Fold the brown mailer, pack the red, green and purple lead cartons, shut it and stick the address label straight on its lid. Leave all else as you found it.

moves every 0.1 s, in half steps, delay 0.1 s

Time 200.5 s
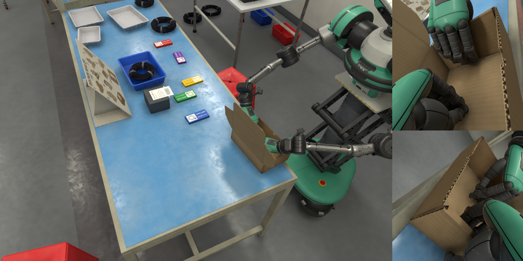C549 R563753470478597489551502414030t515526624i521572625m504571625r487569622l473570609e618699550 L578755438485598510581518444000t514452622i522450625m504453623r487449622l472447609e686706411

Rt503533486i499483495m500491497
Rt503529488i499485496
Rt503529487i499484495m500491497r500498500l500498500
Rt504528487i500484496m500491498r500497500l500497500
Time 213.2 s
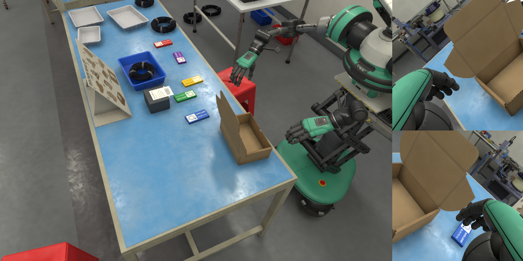C549 R560708512491598481429481433083t515498624i521596625m504596626r487597621l472597606e632689602 L603698416481598508598518507083t515503624i521404626m504404625r487404622l472403606e709691389

L533402466499496504500
L533404464499496504500
L533404466499494504500
L533402466499494504500
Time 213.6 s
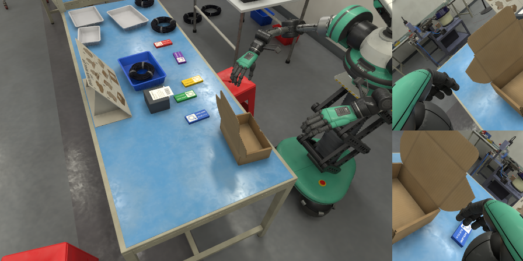C549 R560708512491598481429481433083t515498624i521596625m504596626r487597621l472597606e632689602 L610678409477597506597522510083t515503624i521404626m504404625r487404622l472403606e712683385

L533402466499494504500
L530410469499496504500
L519442481
L508478493
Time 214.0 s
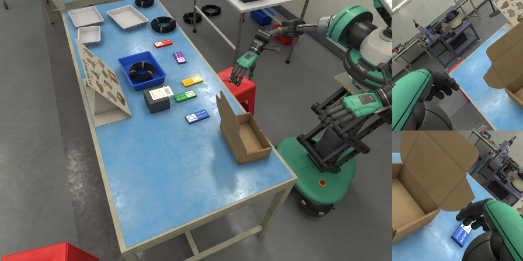C549 R560708512491598481429481433083t515498624i521596625m504596626r487597621l472597606e632689602 L616659403474596505596525513083t515503624i521404626m504404625r487404622l472403606e712676383

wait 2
L500500500
hold
B503498499
B508494498
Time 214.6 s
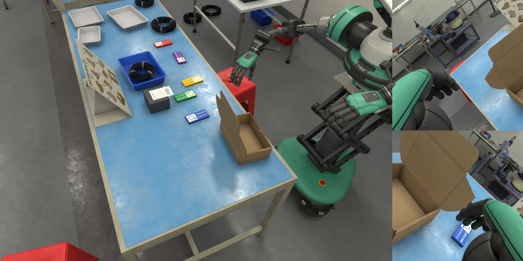C549 R560708512491598481429481433083t515498624i521596625m504596626r487597621l472597606e632689602 L617658403474596505596525513083t515503624i521404626m504404625r487404622l472403606e712675382

B515490497
L492502502500500500500 B521487496
B526483494
B530479493
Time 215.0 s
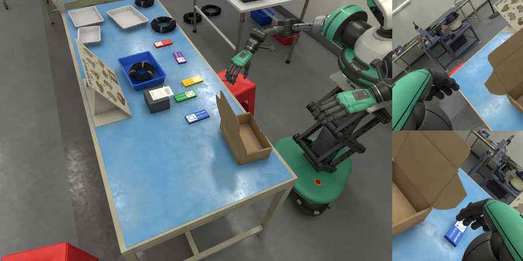C549 R552708515491598481428480433083t515498624i521596625m504596626r487597621l472597606e626689604 L608658405474596506596526512083t515503624i521404626m504404625r487404622l472403606e704675384

B535477492
B538475491
B540473490
B541472490
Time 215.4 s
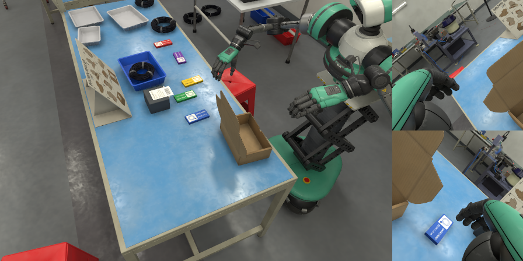C549 R535708523490598482426481435083t515498624i521596625m504596626r487597621l472597606e612689609 L588658411474596506596526510083t515503624i521404626m504404625r487404622l472403606e685675387

B541472491
B540473491
B539474491
B536476491
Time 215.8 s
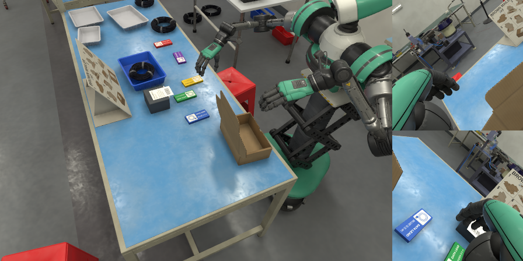C549 R515708532490598482425481437083t515498624i521596625m504596626r487597621l472597606e595689616 L565658419474596507596525507083t515503624i521404626m504404625r487404622l472403606e662675392

B532479493
B528482494
B523485495
B517488496
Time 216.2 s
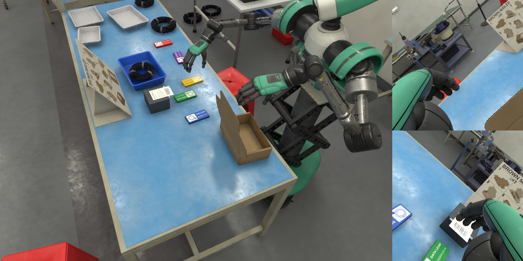C549 R500708539490598482423481439083t515498624i521596625m504596626r487597621l472597606e581689621 L548658425474596508597525505083t515503624i521404626m504404625r487404622l472403606e643675396

L504498499 B511493497
hold
hold
hold
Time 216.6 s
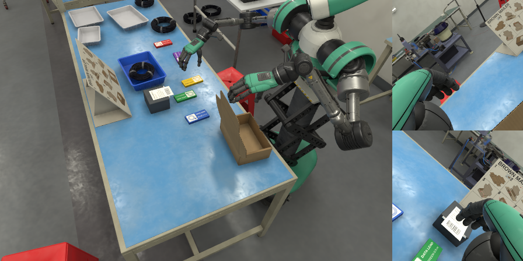C549 R496708541490598482423481439083t515498624i521596625m504596626r487597621l472597606e576689623 L543658427474596508597525505083t515503624i521404626m504404625r487404622l472403606e636675398

hold
hold
hold
hold
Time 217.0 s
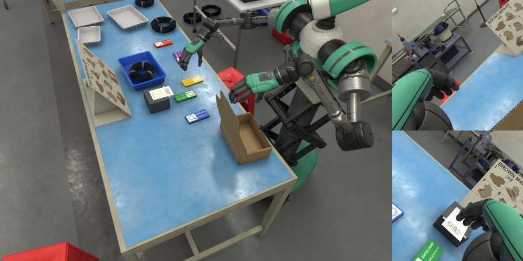C549 R496708541489598482423481439083t515498624i521596625m504596626r487597621l472597606e576689623 L543658426474596508597526505083t515503624i521404626m504404625r487404622l472403606e636675398

hold
R502500499 L502500499
R500512500e499516498 L498512501e496516499
R498532501e497538497 L496532499e489538499
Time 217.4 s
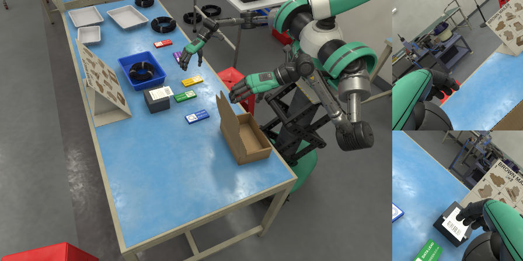C549 R497708541489598482423480439083t515498624i521596625m504596626r487597621l472597606e576689623 L543658426474596508597526505083t515503624i521404626m504404625r487404622l472403606e636675398

R498552501501500497500e495556497 L496550499501500497500e485556499
R497556499e496558499 L497556499e489560497
R499552498e498556501 L500554500e492558496
R502542499e497550503 L503542501e492552494
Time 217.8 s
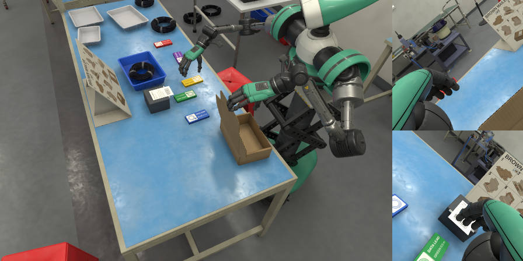C549 R496719541490598483423482439083t515498624i521596625m504596626r487597621l472597606e575698623 L542669426475597508597525505083t515503624i521404626m504404625r487404622l472403606e634685397

R503528501e493546504 L504528501e484544495
R501510502499500503500e493534504 L504510501499500503500e482530495
R501496502 L503498501
hold
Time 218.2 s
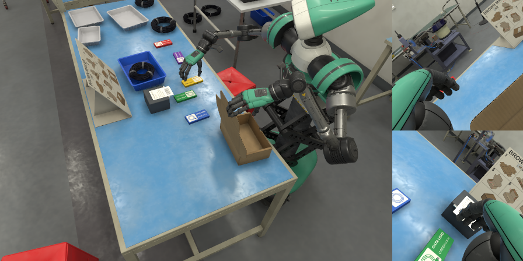C549 R496724541489598482423480439083t515498624i521596625m504596626r487597621l472597606e574708624 L543674426474596508597526505083t515503624i521404626m504404625r487404622l472403606e632695396

R503496501
hold
Rt500502500i500499500r500499500l500499500
R495504497502490499500t500503500r500497500l500498501
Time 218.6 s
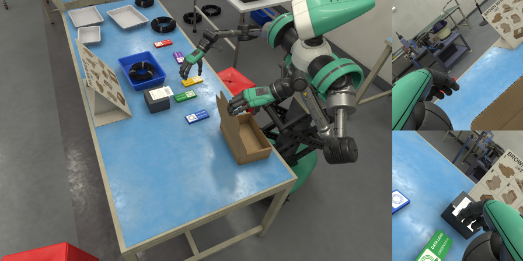C549 R497724541489598482423480439083t515498624i521596625m504596626r487597621l472597606e574708624 L543673426474596508596526505083t515503624i521404626m504404625r487404622l472403606e631694396

R494506496504474501500t500510501i500496501m500498500
R494506496504464501500t500501500i500498500m500497500
R494508496506462500500i500499500m500498500
R492508496506464500500
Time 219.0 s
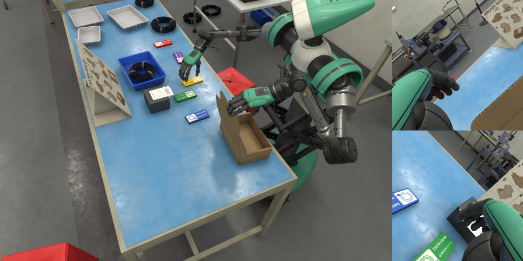C549 R496725540492598483436482425075t515503625i521593626m504594626r487594621l472595607e572708622 L543673426474596508596526505083t515503624i521404626m504404625r487404622l472403606e631694396

R492506496507464502500
R494506496507464502500
R494506496506462500500
R494508494504462501500
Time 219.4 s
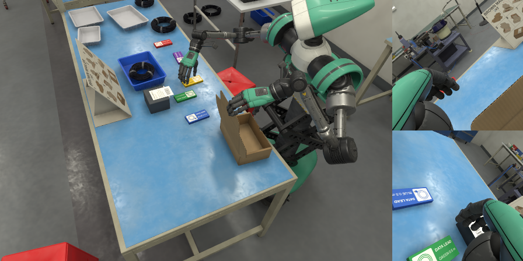C549 R494726539496599487458486410078t515501624i521593626m504594626r487594621l472595607e568709617 L543673426474596508596526505083t515503624i521404626m504404625r487404622l472403606e631694396

R494506494504464501500
R494506496506464500500
R494506496507462502500
R494506494507462502500
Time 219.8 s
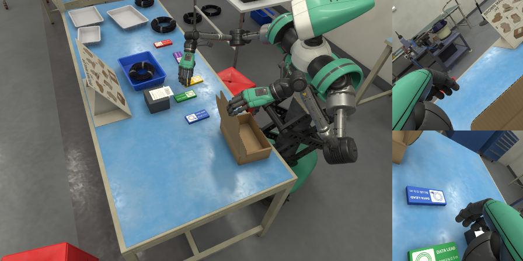C549 R493728539499599490483490402078t515501624i521593626m504594626r487594621l472595607e562709611 L543673426474596508596526505083t515503624i521404626m504404625r487404622l472403606e631694396

R494506494506464500500
R494506496506464500500
R494508496507464502500
R494506496507464502500
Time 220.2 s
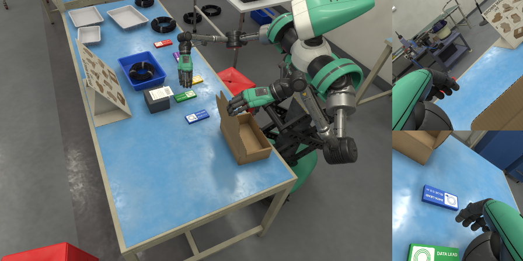C549 R492729538500600494510494401078t515501624i521593626m504594626r487594621l472595607e556707603 L543673426474596508597526505083t515503624i521404626m504404625r487404622l472403606e631694396

R494506496506464500500
R496506495506462500500
R494506494507464502500
R496504495504474501500
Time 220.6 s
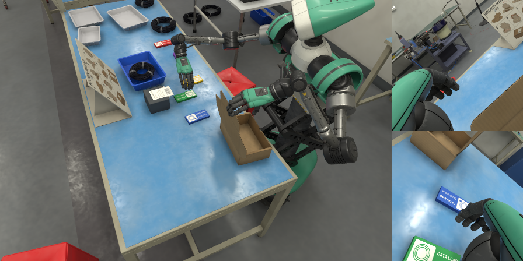C549 R490731537501600499536499407078t515501624i521593626m504594626r487594621l472595607e550704595 L543673426474596508597526505083t515503624i521404626m504404625r487404622l472403606e631694396

hold
hold
R501498502501500502500
hold
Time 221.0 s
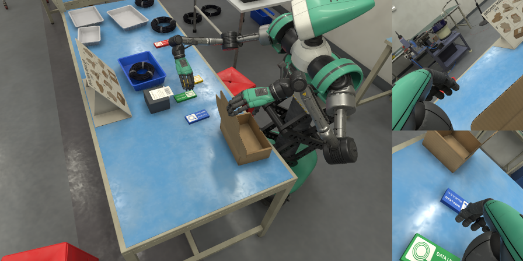C549 R490731537500600500544500410078t515501624i521593626m504594626r487594621l472595607e548702591 L543673426474596508597526505083t515503624i521404626m504404625r487404622l472403606e631694396

R500502500t500502500m500499500r500499500l500499500
R493528504m500500499r500497500l500498501
R485564507500498500500t500508500i500498500m500498499r500495500l500497501
R485586507t500503500m500497500r500497500
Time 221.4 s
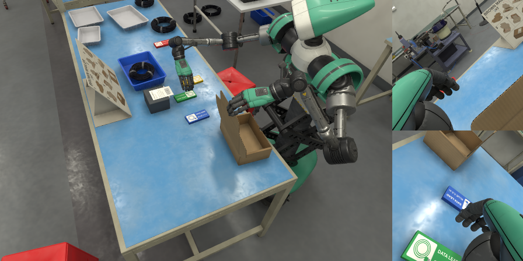C549 R489735537500600501544501410076t515502624i521593626m504593625r487592621l472593608e548703590 L543673426474596508596526505083t515503624i521404626m504404625r487404622l472403606e631694396

R490588503i500496500m500496500r500498500
R497578503t500503500i500499500m500498500
R501564502t500499500i500501500
R502542499i500499500m500499500l500499500
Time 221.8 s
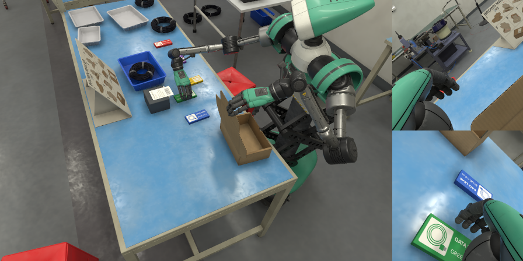C549 R487752538500600500545500411068t515507624i521590626m504590625r487589621l472591608e549707587 L543674426474596508597526505083t515503624i521404626m504404625r487404622l472403606e631695396

Ri500498500
R501508502l500499501
Rt499505500i500497500m500496501r500496500l500494501
Rt499510500i500492500m500491501r500490500l500488501
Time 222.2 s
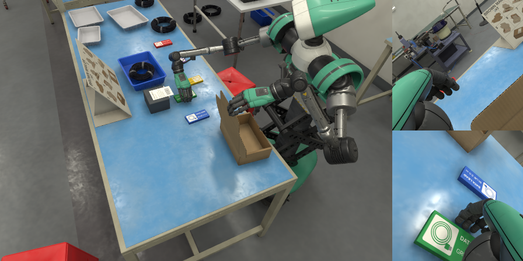C549 R487755538500600500545500411069t516505624i521590626m504588625r487589621l472590609e550708587 L543673426474596508596526505083t515503624i521404626m504404625r487404622l472403606e631694396

Rt499513500i500489500m500488501r500488500l500488500
Rt500512500i500489500m500488500r500490500l500497500
Rt500502500i500499500m499500500r500498500
Rt501508500i500498500m500501500r500499500l500502500
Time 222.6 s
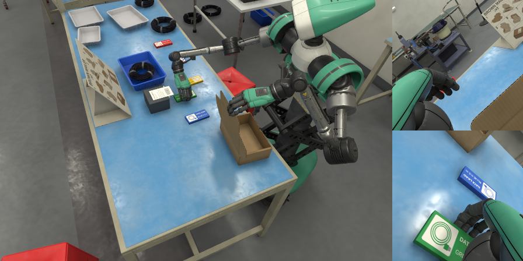C549 R487754538499600500545500411053t515512624i521580626m504580625r487578622l473578609e550708587 L543673426474596508596526505083t515503624i521404626m504404625r487404622l472403606e631695396

Rt501515498i500495499m500500499r500498500
Rt501517498i500493499m500497499
Rt501519497i500490499m500494499l500499500
Ri500490499l500497500
Ri500489499r501496499
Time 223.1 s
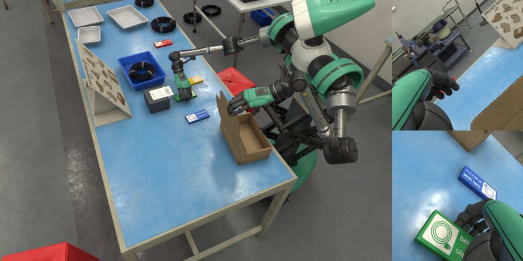C549 R487755538499600500545500411050t515515624i521580625m504580625r487579622l473579609e550708587 L543673426474596508596526505083t515503624i521404626m504404625r487404622l472403606e631695396

Rl500497500
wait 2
R501484502
R499460503
R498440501
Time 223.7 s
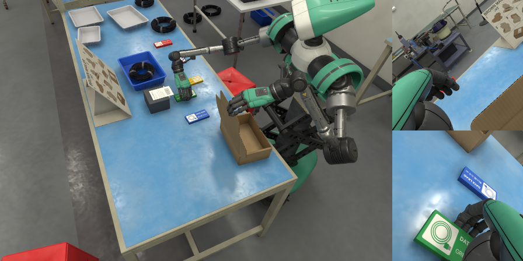C549 R487754538500600501545501411050t515515624i521579625m504579625r488578621l473576609e550708587 L543674426474596508596526505083t515503624i521404626m504404625r487404622l472403606e631695396

R500440500
R502460499e494482506
hold
hold
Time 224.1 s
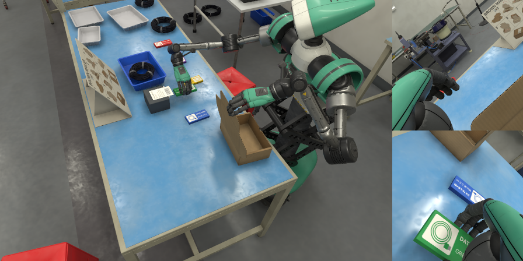C549 R487743538500600500545501411050t515515624i521579625m504579625r488578621l473576609e549705589 L543673426474596508596526505083t515503624i521404626m504404625r487404622l472403606e631694396

hold
hold
B497504500
B490511499
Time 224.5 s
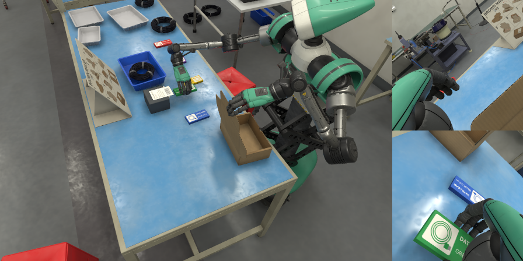C549 R487743538500600500545500411050t515515624i521579625m504579625r488578621l473576609e548704589 L543673426474596508597526505083t515503624i521404626m504404625r487404622l472403606e631694396

B483520498
B477527498
Rt499518497r500497500 B471533498
B467537498
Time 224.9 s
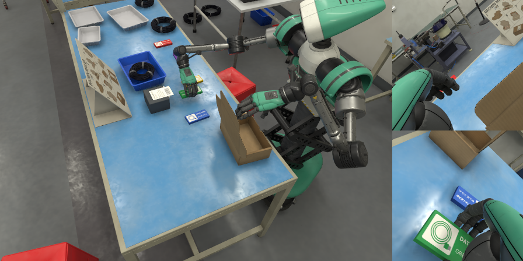C549 R497743532500600500545500410050t515515624i521579625m504579625r488578621l473576609e557704584 L553673421474596508597526504083t515503624i521404626m504404625r487404622l472403606e639694391

B465539498
B465540497
B466539497
B469536498
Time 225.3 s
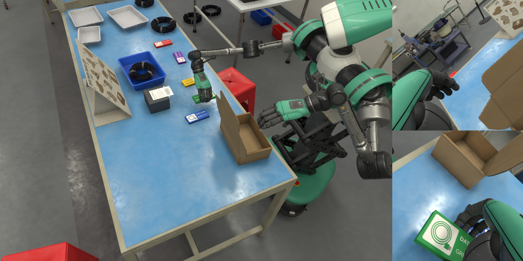C549 R514743524500600500544500410050t514515624i521579625m504579625r487579622l473576609e576704574 L568673411474596508597526504083t515503624i521404626m504404625r487404622l472403606e657694381

B473531498
B478525498
B485517499
B492509500
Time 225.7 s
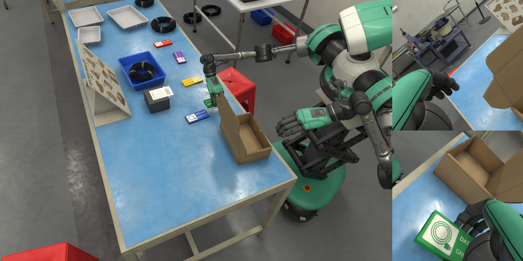C549 R530743515500600501543501410050t514515624i521579625m504579625r487579622l473576609e591704565 L584673402474596508597526503083t515503624i521404626m504404625r487404622l472403606e670694371

hold
hold
L499500503
hold
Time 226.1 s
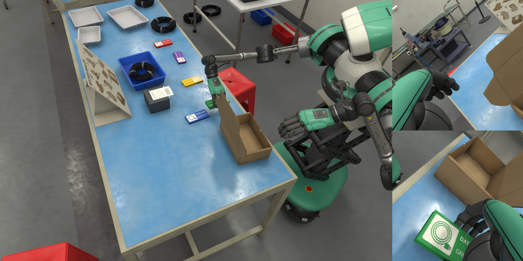C549 R531744514500600500543500410050t514515624i521579625m504579625r487579622l473576609e593704564 L585674401474596508597526503083t515503624i521404626m504404625r487404622l472403606e673694370

hold
hold
hold
R518488486500516500500
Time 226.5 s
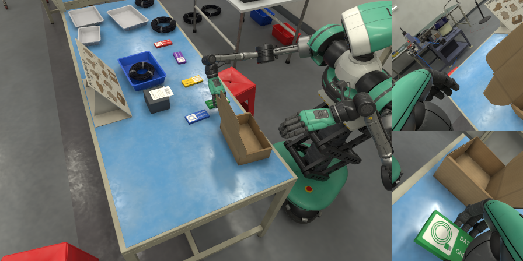C549 R531743514500600500543500410050t514515624i521579625m504579625r487579622l473576609e593704564 L585674401474596508597526503083t515503624i521404626m504404625r487404622l472403606e673694370

R540476468500532500500
R550468461500540500500
R553468462498540501500
R551468462498540501500
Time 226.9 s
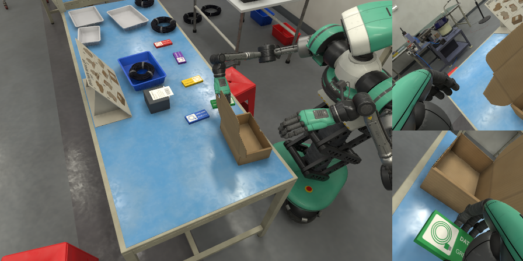C549 R539739508499600501523501403049t514515624i521579625m504579625r487579622l473576609e598709571 L585673401474596508597526503083t515503624i521404626m504404625r487404622l472403606e673694370

R550470461499538498500
R548472459499538498500
R546474460499540498500
R543476459497540499500
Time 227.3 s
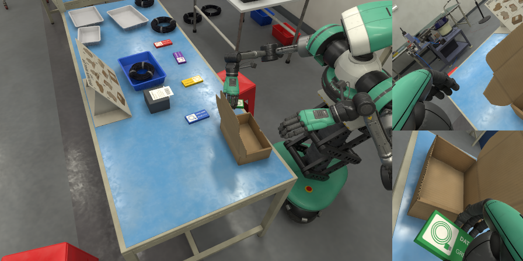C549 R549733499500600501495501400049t514515624i521579625m504579625r487579622l473576609e603711577 L585674401474596508597526503083t515503624i521404626m504404625r487404622l472403606e673694370

R539478458497540499500
R536482457500538500500
R531486454500538500500
R527490453500540500500
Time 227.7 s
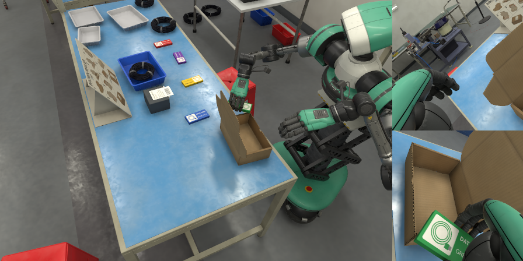C549 R557729490500600500467500406049t514515624i521579625m504579625r487579622l473576609e605713579 L585674401474596508597526503083t515503624i521404626m504404625r487404622l472403606e673694370

R524494452499540498500
R522496451499540498500
R517498450500538500500t501518497i499491499
R513502450500538500500
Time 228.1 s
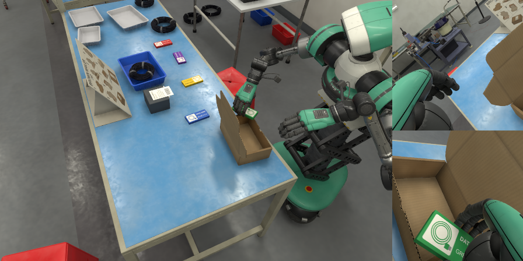C549 R561728482500600500444500417049t514515624i521579625m504579625r487579622l473576609e603715573 L585674401474596508597526503083t515503624i521404626m504404625r487404622l472403606e673694370

R511506448500540500500
R508508447500540500500
R505508446501538502500
R505510446501538502500
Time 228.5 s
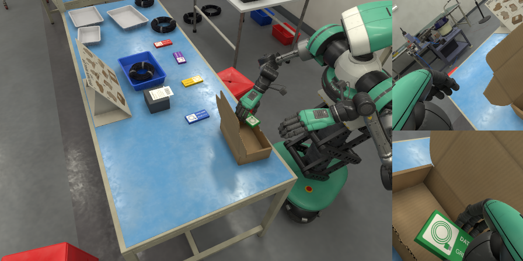C549 R563729470500600500421500439049t515515624i520580625m504579625r487578622l473576609e600718561 L585674401474596508597526503083t515503624i521404626m504404625r487404622l472403606e673694370

R505510446500540500500
R506512448500540500500
R505510450500536500500
R505504469501522502500
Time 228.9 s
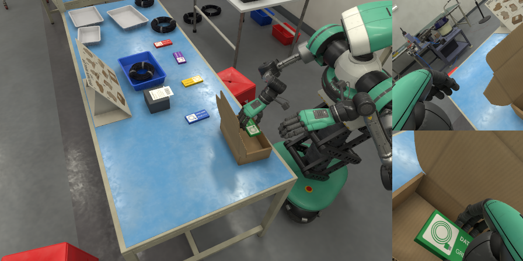C549 R564732458500600499407500464049t515515624i520580625m504579625r487578622l473576609e599719546 L585674401474596508597526503083t515503624i521404626m504404625r487404622l472403606e673694370

R503502489
hold
R501500502500500500500
R500498500
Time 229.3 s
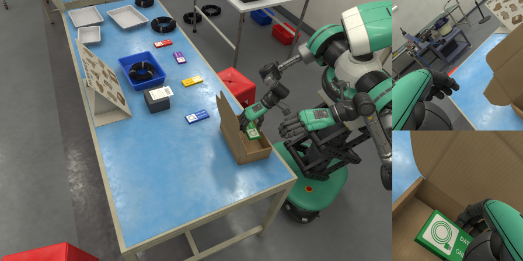C549 R564732456500600500405500470049t515515624i520580625m504579625r487578622l473576609e599719540 L585674401474596508597526503083t515503624i521404626m504404625r487404622l472403606e673694370

R497504499
R486528496
R477556495e506508511
R482576495
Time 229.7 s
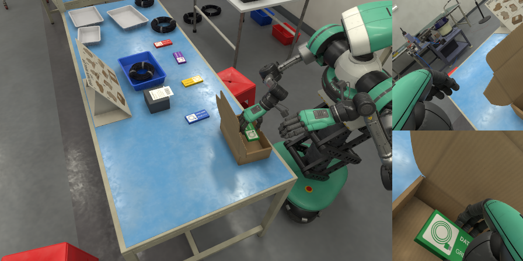C549 R563736455500600500405500470049t515515624i520580625m504579625r487578622l473576609e600720540 L585674401474596508597526503083t515503624i521404626m504404625r487404622l472403606e673694370

R491580499
R501572502
R503554501t500513498i500493499m501497500
R503532501t500505500i500498500m500499500r500499500
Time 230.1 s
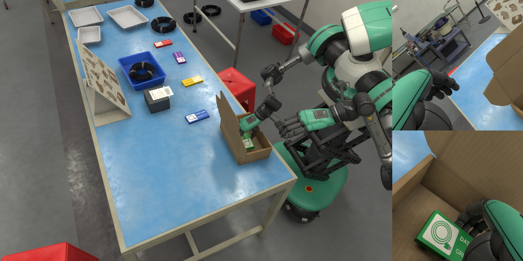C549 R561751455500600500405500470049t515515624i520580625m504579625r487578622l473576609e603724543 L585674401474596508597526503083t515503624i521404626m504404625r487404622l472403606e673694370

Rt500499500i500501500m500501500r500501500l500501500
R500500500t500499500i500501500r500502500l500502500
Rt500499500i500502500m500502500r500502500l500503500
Rt500498500i500502500m500503500r500503500l500503500
Rt500494500i500506500m500507500r500507500l500507500
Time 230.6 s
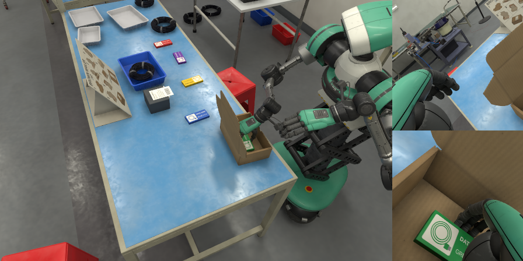C549 R561754455500600500405500470054t515512624i521582625m504581625r487580622l473578609e604725544 L585674401474596508597526503083t515503624i521404626m504404625r487404622l472403606e673694370

Rt500491500i500509500m500510500r500508500l500509500
Rt500494500i500506500m500510500l500508500
Ri500502500m500508500
Rl500503499
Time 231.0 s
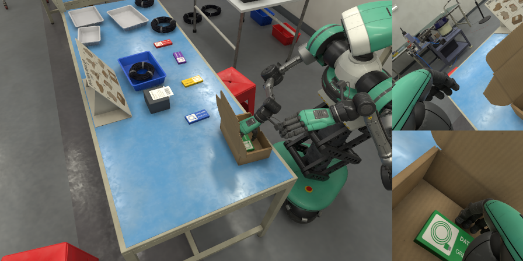C549 R561754455500600500405500470070t515505624i521589625m504591625r487588622l473589609e604725544 L585674401474596508597526503083t515503624i521404626m504404625r487404622l472403606e673694370

hold
Rm500500501
Rm500499501
Rm500498500
Rm500497500
hold
Rm500497500
hold
R502494499m500497500
R504458501
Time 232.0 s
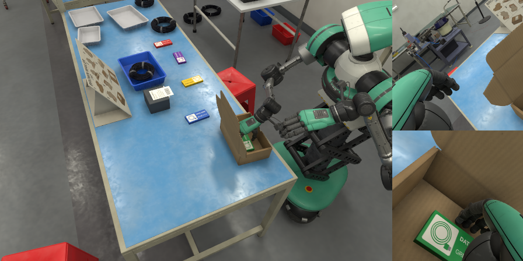C549 R561754455500600500405500470070t515504624i521589625m504591625r487589622l473589609e604725544 L585674401474596508597526503083t515503624i521404626m504404625r487404622l472403606e673694370

R509416501
R514394504e474468485
R509396510e474464490
R488414540498496501500e478472524
